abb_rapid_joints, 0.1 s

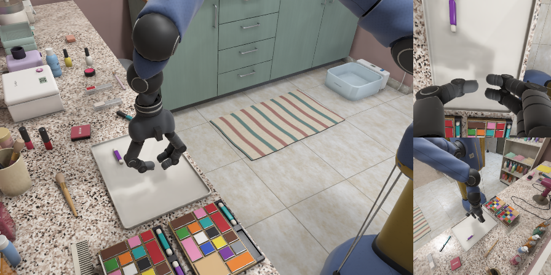R joints -28 125 9 110 -58 20 -39, 632 -602 55, 0 0 -100, -97 25 0, 13, tips 0 -19 158, 15 17 160, -15 16 160. Torso joints 538. Base. Camera 966 -56 667, -53 -56 -64, -73 68 0
MoveAbsJ [-27.8,124.5,8.6,109.7,-57.8,20.5,-38.7], vmax, fine, tool0;
g_MoveTo 12.6;
Set_thumb [0.0,-18.5,158.5];
Set_index [15.2,16.7,160.4];
Set_middle [-15.2,16.4,160.3];
Set_torso [537.5];
Set_base [0.0,0.0,0.0];

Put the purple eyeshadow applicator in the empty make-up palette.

MoveAbsJ [-27.9,124.2,6.2,104.4,-57.6,21.9,-44.2], vmax, fine, tool0;
Set_thumb [0.0,-18.0,158.4];
Set_index [15.2,16.6,160.4];
Set_middle [-15.2,16.5,160.3];
